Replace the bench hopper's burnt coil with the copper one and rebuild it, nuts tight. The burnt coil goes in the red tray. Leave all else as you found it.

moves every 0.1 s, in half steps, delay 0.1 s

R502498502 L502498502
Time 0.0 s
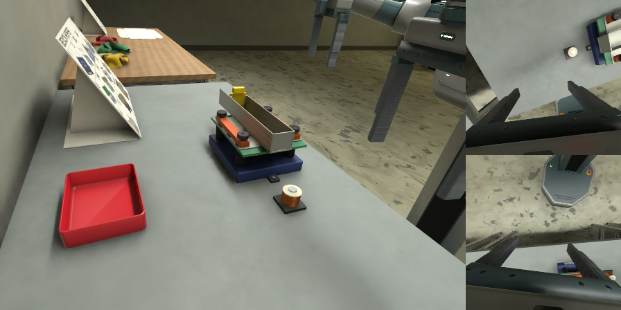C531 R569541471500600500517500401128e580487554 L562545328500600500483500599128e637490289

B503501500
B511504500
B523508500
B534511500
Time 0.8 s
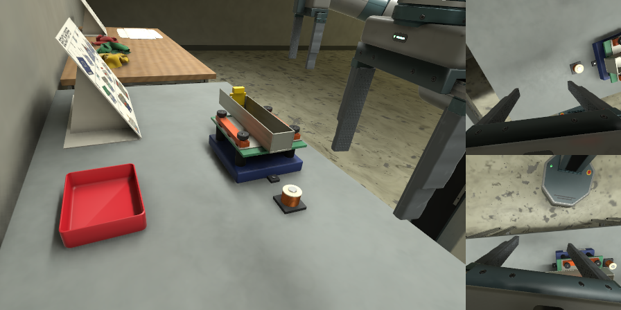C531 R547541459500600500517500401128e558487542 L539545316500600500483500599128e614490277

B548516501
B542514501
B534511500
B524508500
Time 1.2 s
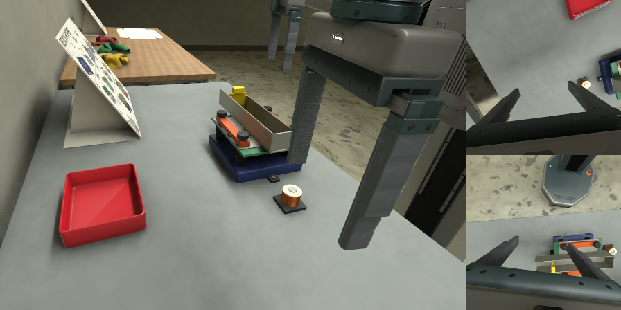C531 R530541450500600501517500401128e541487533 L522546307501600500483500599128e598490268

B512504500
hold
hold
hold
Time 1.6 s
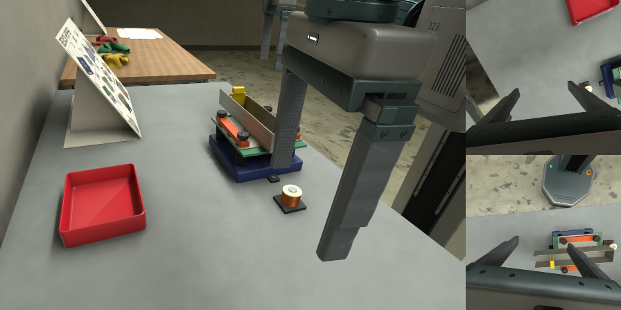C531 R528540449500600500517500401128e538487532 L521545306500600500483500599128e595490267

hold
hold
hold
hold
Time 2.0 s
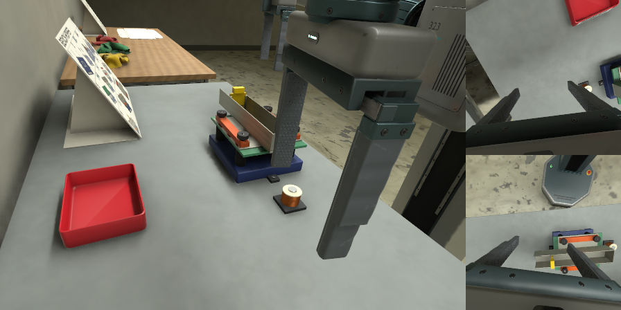C531 R527541448500600500517500401128e538487531 L520545305500600500483500599128e595490267

hold
hold
hold
R502502492500546500491 L497500524500534500493
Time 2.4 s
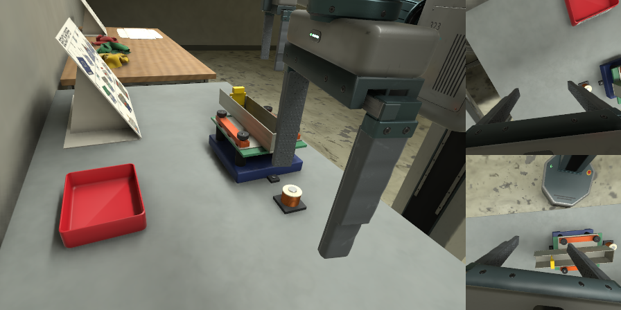C531 R528540448500600500517500401128e538487531 L520545305500600500483500599128e595490267

R501504484500592500483 L494500550500570500484
R501506478500630500500e493480480 L491500576500606500500
R499508476500644500491e495472480 L488502589500624500491
R499508474500650500500 L486502595500634500500
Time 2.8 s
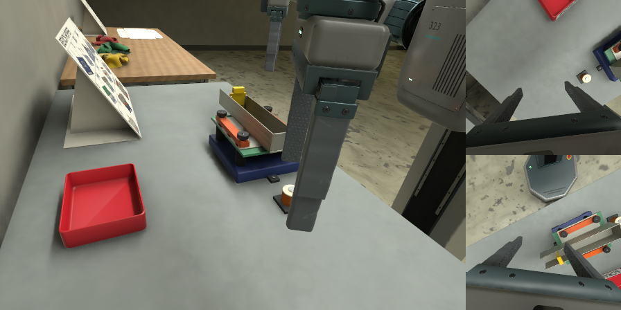C531 R528541445500600501461501408102e537484529 L519545315500600500528500596103e590490270

R501508474500650500492 L486502597500638500491e442498543
R501508474500652500500 L486502599500640502500
R501508474498652500491e497474480 L488502599500640502491
R501508472498652502500e497472476 L488502599500640500500
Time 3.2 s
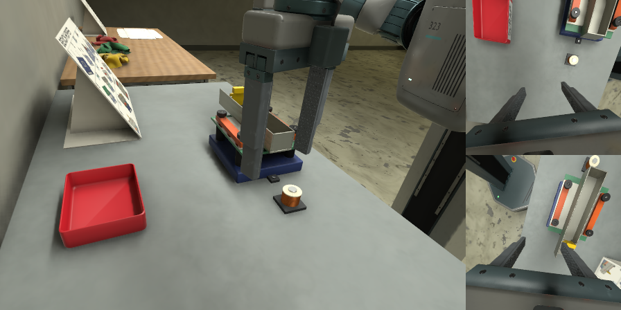C531 R527543441501600500406501466085e536480525 L516546330500600500587500550085e581490276

R501508474500650502500e497470474 L488502599500640500500
R501508474500650500491e495474470 L486502599500640500491
R501508474500650500500e497470474 L486502599500640500500
R499508472500652500492 L486504599500640500491
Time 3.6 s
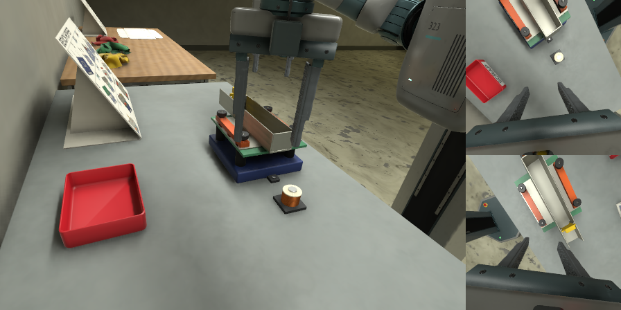C531 R527545437501600500411500546076e536475521 L514547345500600499597500476076e572491285

R499508472500652500500 L486504599502640500500
R501508472500652500491 L486502599502642500491e445512565
R501508472500654502500 L486504599502644500500e447512566
R501508472500656502492 L486502601500644500491e445510575
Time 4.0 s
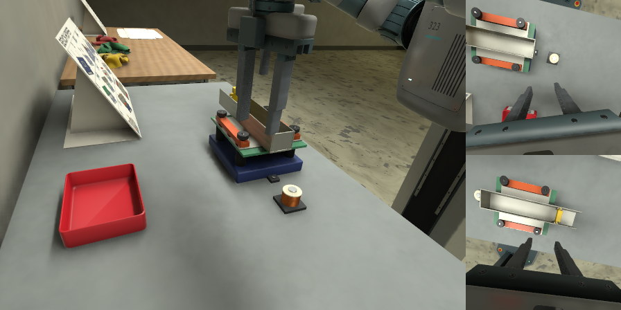C531 R527546432501600500474500596059e536470516 L511548361500600500553500415058e563493295

R501508472500658500500 L488502601500646502500e447512576
R501508472500660500491e504460462 L488502599500642502493e449512574
R501508472500660500500e504460460 L488502593502634502500e457512572
R501506476500642500500e504462464 L490502579502612500500e465510564
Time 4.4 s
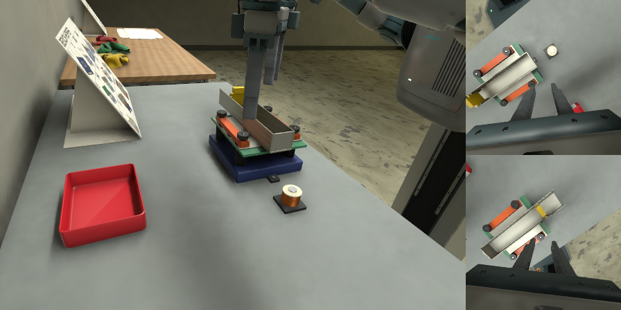C531 R526548428500600500557500582042e536463510 L509548376500600499478499403042e555494306

R501504484500596500500 L494502550502574500500
R502502492500552500500
R502500496
L502498502
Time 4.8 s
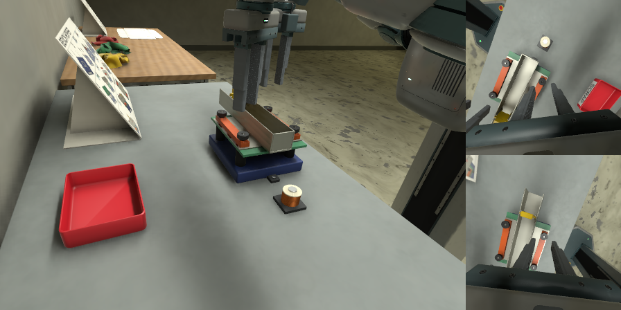C531 R526549426501600500585500552042e537460507 L508549382500600500448500415042e553495311

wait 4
R504496500 L504496500
hold
hold
hold
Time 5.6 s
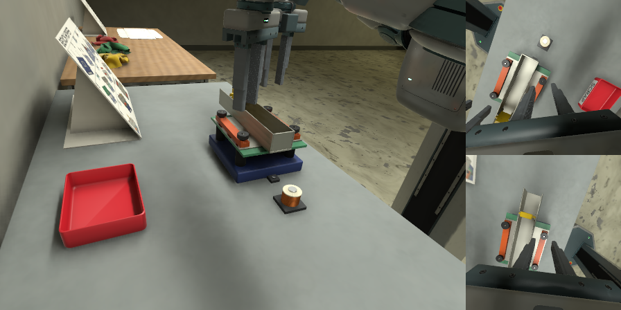C531 R526548426500600500586500551042e537460507 L508548383500600500448500415042e553495311

hold
R502486500 L502486500
R502480500 L504480500
R504508502 L504508500
R504550502500498502500 L504548502498502500500
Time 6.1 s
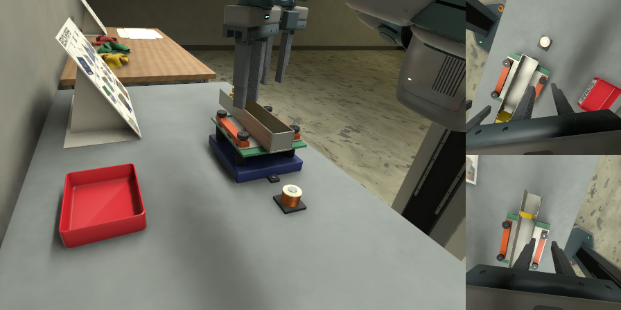C531 R526547426500600500586500552042e538459508 L508547383500600500448500415042e553494311

R504588502 L504588502
R502602502 L502602502
R502592502 L504594502
R504574502 L504574500
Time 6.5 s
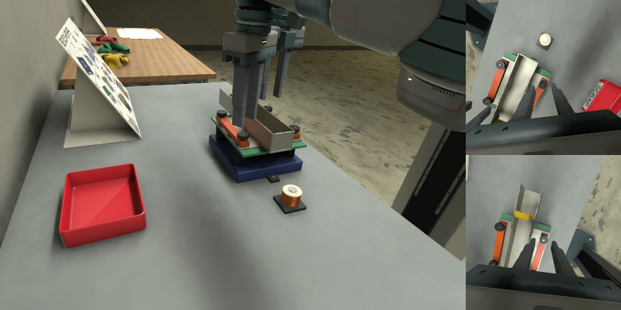C531 R526561426500600500585500552042e533466506 L508561383500600499447500415042e552502311

R506546500 L504546500e500526498
R504524500 L504524500
hold
hold
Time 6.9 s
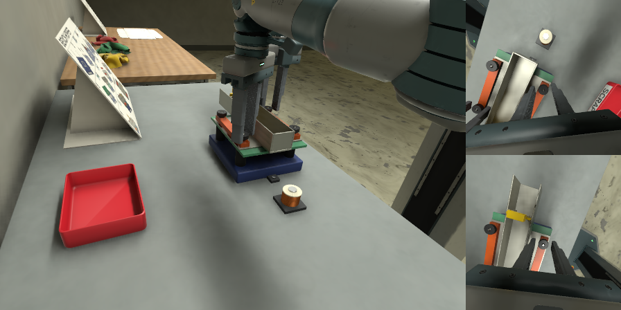C531 R527567426500600500585500552042e532470506 L509567383500600499447500415042e552505311

hold
hold
R502498500500500500472 L502498500500500500472
hold
hold
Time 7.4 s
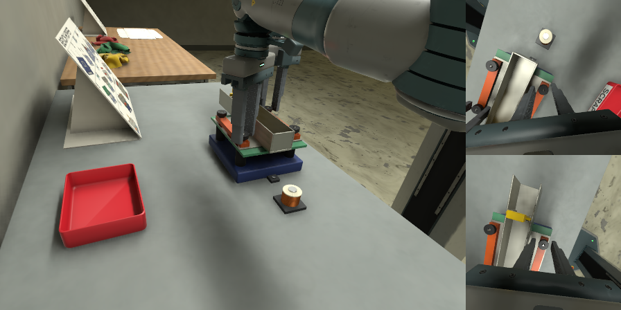C531 R527567426500600500585500552025e532470506 L508567383500600499447500415025e552505311

hold
R502498500500474500500 L502498500500476500500
R502498500500430500500e496512502 L502498500500432502500
R502498500500386500500 L500498500500388502500
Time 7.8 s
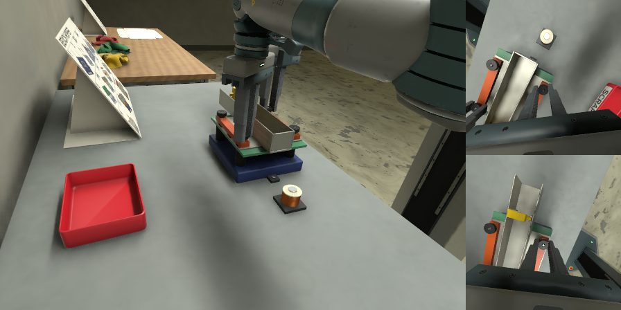C531 R527567426500600500579500562024e532471506 L508567383500600499457500410025e552506311

R502498500500360500500e494520506 L500498500500362502500e500498500
R502498500500350500500 L500498498500352502500
R502498498500346500500 L500498498500348502500
R502498498500344500500 L500498498500348502500e500500500
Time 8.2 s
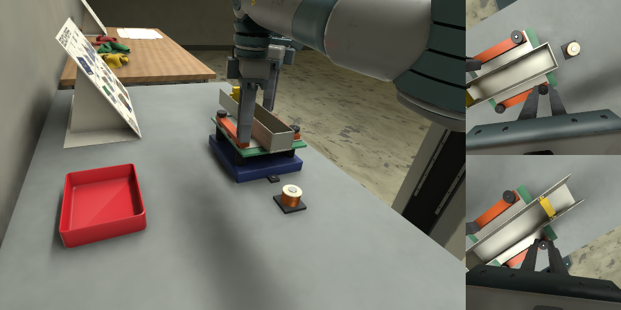C531 R527567426500600500512500599024e531474507 L509567383500600500532500405025e552505310

R502498498500344500500 L500498498500348502500
R502498498500344500500 L500498498500348502500e498494504
R502498498500344500500 L502498498500346502500
R502498498500344502500e494528504 L502498498500346502500
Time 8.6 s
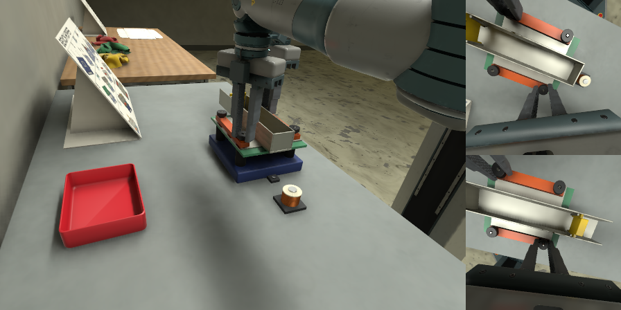C531 R527567427500600500434500575024e530479509 L508567383500600500591500459025e552505310

R502498498500344502500 L502498498500346502500
R502498498500344502500 L502498498500348502500
R502498498500346502500e496522502 L502498498500348502500e496494500
R502498498500346502500 L502498498500348502500
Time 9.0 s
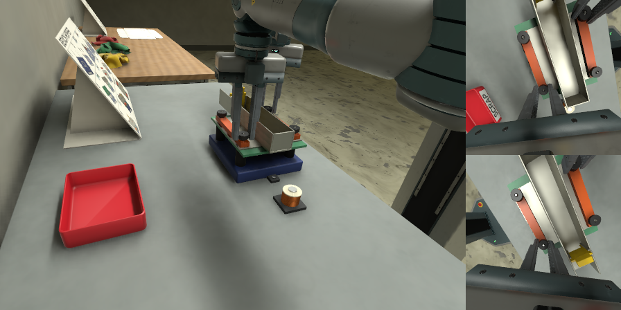C531 R527567427500600500400500500024e529483509 L508567383500600500592500540025e552504310

R502498498500344502500 L502498498500346502500
R502498498500344502500e496518502 L502498498500346500500
R502498498500344502500 L502498498500346500500
R502498498498344502500 L502498498500348500500e498492504
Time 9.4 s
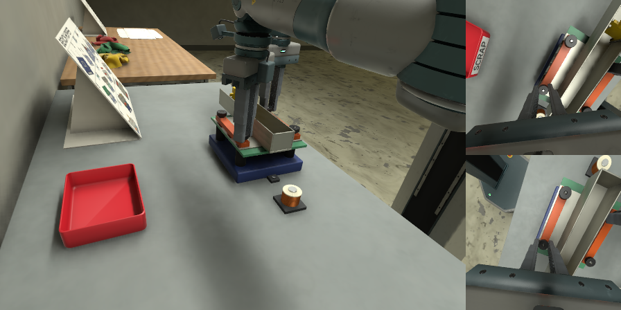C531 R527567427500600500434500425024e528485510 L508567383500600500531500595025e552504310

R504498498498344500500 L502498498500348500500
R504498498498344500500e496522500 L502498498500348500500
R504498498500344500500 L502498498500346500500
R504498498500344500500 L502498498500346500500
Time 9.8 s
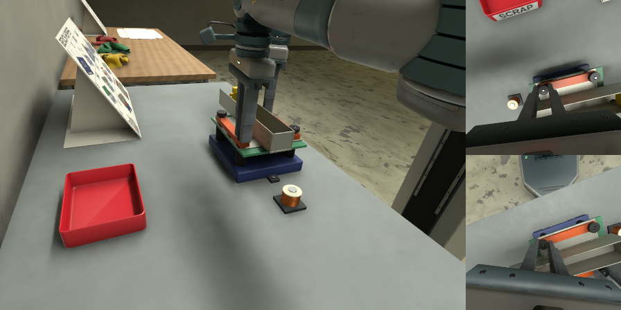C531 R527567426500600500513500401024e528488510 L508567383500600500451500587025e552502310

R504498498498344500500e498518502 L502498498500346500500
R504498498498344500500 L502498500500348500500e498496504
R504498498500362500500 L502498500500364500500
R504498500498406500500 L502498500500408500500
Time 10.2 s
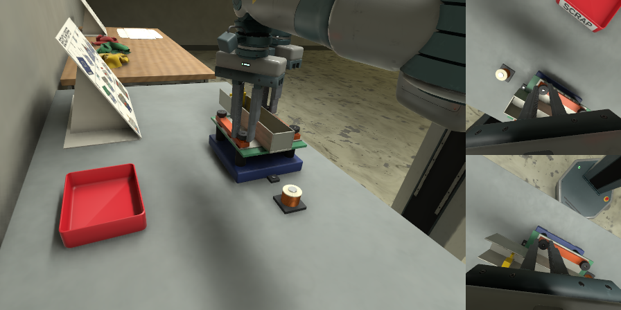C531 R527567426500600500582500443024e527490510 L508567383500600500403500524025e552502310

R504498500498468500510 L502498500500468500510
R502498500498542500509 L502498500500542500508
R502498500500600500500e502492498 L502498500500600500500e496504500
R502498500500636498500 L502498498500636500500
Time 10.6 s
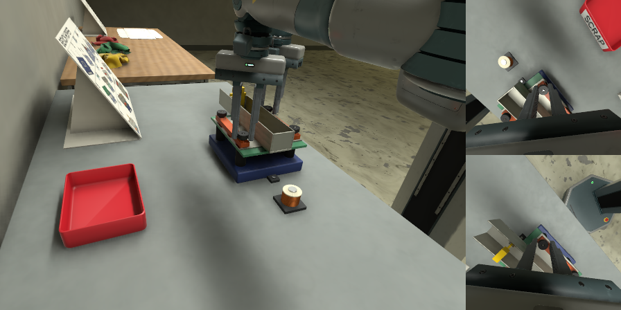C531 R527567426500600500580500440033e528491511 L508567383500600500404500527025e552502310

R502498498500650498500 L502498498500650500500
R502498498500654500500e502482496 L502498498500654500500
R502498500500656500500 L502498500500656500500e496506506
R502498500500656500500 L502498500500658500500
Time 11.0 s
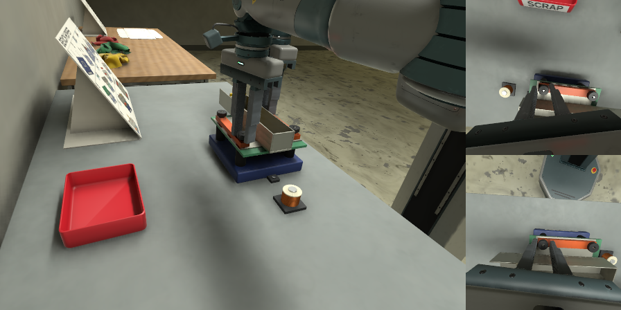C531 R527567426500600500511500401033e528488510 L508567383500600500454500589033e552503310

R502498500500658500500 L502498500498658500500
R502498500500658500500e502486496 L502498500498658500500
R502498500500658500500 L502498500498656500500e498502504
R502498500498656500500 L502498500500656500500
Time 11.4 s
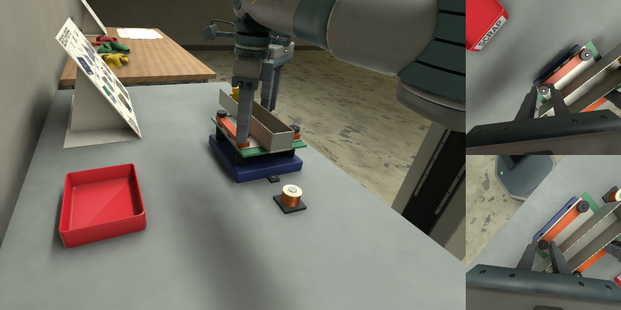C531 R527567426500600500432500427033e528485510 L508567383500600500538500593033e552504310

R502498500498656500500e504482498 L502498500500656500500
R502496500500656500500 L502498500500656500500
R502498500500656500500 L502498500500656500500
R502498500500656500500e504478494 L502498500500656500500
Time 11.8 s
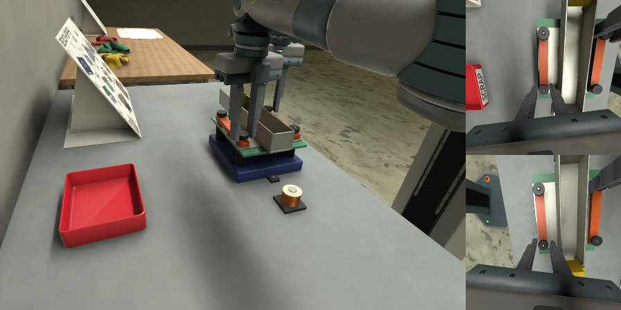C531 R527567426500600500400500503033e529482509 L508567383500600500594500533033e552504310

R502498500500656500500 L502498500500656500500e500504500
R502498500500656500500 L502498500500658500500
R502498500500656500500 L504498500500658500500
R502498500500658500500e504480494 L504498500500656500500
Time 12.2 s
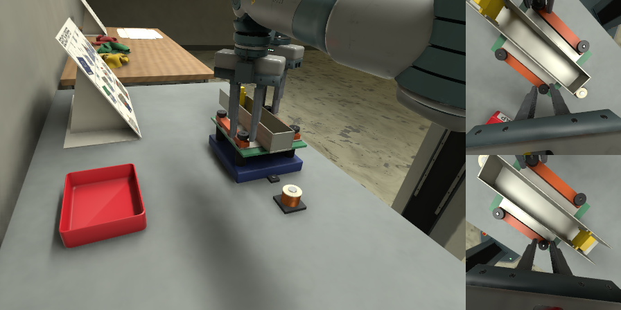C531 R527567426500600500436500577033e530478508 L508567383500600500587500450033e552505310

R502498500500658500500 L502498500500656500500
R502498500500656500500 L502498500500656502500e500500500
R502498500500656500500e506474490 L502498500500656502500
R504498498500656500500 L502498500500656502500
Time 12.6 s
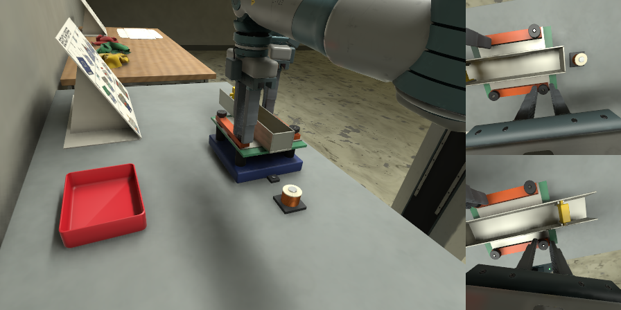C531 R527567426500600500517500599033e531475507 L508567383500600500520500402033e552505310

R504498500500656500500 L502498500500656500500
R504498500500646500500 L502500500500646500500
R502498500500604500500e504482490 L502498500500606500500
R500498500500548500481 L502498500500548500481
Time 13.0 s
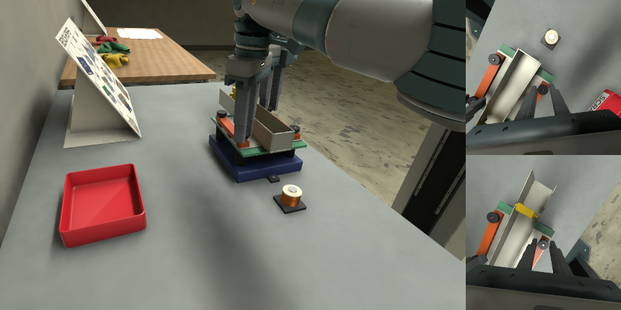C531 R527567426500600500581500558033e532470506 L508567383500600500445500417033e552506310

R502498500500472500500 L502498500500472500500
R502498500500410500500e496514502 L502498498500410500500e498498502
R502498500500370502500 L502498498500370500500
R502498500500352502500 L502498498500352500500
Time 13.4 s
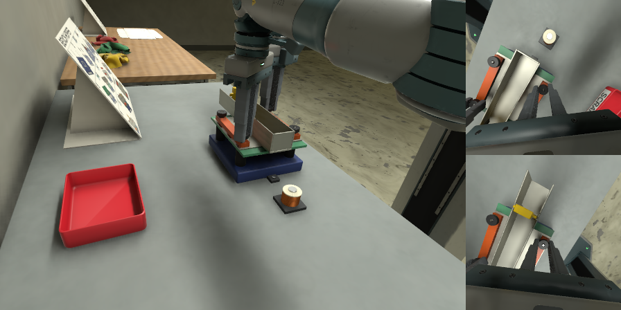C531 R527567426500600500561500579024e532471506 L508567383500600500471500404025e552506310

R500498500500346502500 L502498498500346500500
R500498500500344502500 L502498500500344500500e498498504
R500498498500344502500 L502498500500342500500
R500498498500344502500 L502498500500342500500
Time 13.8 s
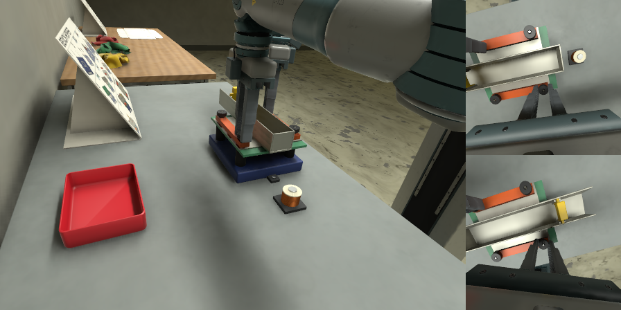C531 R527567427500600500482500598024e530476508 L508567383500600500552500415025e552505310

R500498498500342502500e492526504 L502498500500342500500e502494504
R500498498500342500500 L502498500500344500500
R500498498500342500500 L502498500500344500500
R502498496500344500500e494524502 L502498500500344500500
